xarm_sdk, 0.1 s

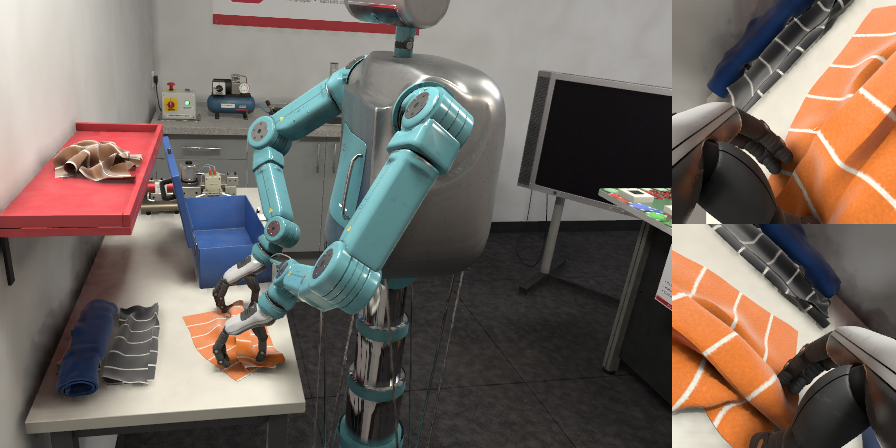R 335 -135 18, 0 0 -100, 100 -3 0, 51, tips 15 17 124, 21 82 126, 4 84 125. L 340 85 17, 1 0 -100, -100 2 -1, 54, tips 15 -10 124, 21 -80 125, 4 -79 125. Base. Camera 405 1156 768, -21 -90 -37, -98 20 6
right.set_servo_cartesian([334.8, -134.8, 17.6, 179.8, -0.2, 88.4])
right.set_gripper_position(455)
right.move_thumb(15.2, 16.6, 124.3)
right.move_index(20.8, 82.2, 125.5)
right.move_middle(4.0, 83.8, 124.9)
left.set_servo_cartesian([339.9, 84.6, 17.4, -179.5, 0.0, -91.4])
left.set_gripper_position(481)
left.move_thumb(14.9, -10.0, 123.8)
left.move_index(21.3, -79.7, 125.2)
left.move_middle(3.9, -79.1, 125.3)
base.move(0.0, 0.0, 0.0)

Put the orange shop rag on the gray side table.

right.set_servo_cartesian([334.9, -134.7, 17.4, 179.9, -0.2, 88.4])
right.set_gripper_position(388)
right.move_thumb(15.2, 14.6, 124.3)
right.move_index(20.7, 79.2, 125.5)
right.move_middle(4.0, 79.5, 125.0)
left.set_servo_cartesian([340.3, 84.3, 17.5, -179.5, 0.0, -91.4])
left.set_gripper_position(441)
left.move_thumb(14.9, -15.0, 124.8)
left.move_index(21.1, -80.1, 125.2)
left.move_middle(3.8, -80.0, 125.5)
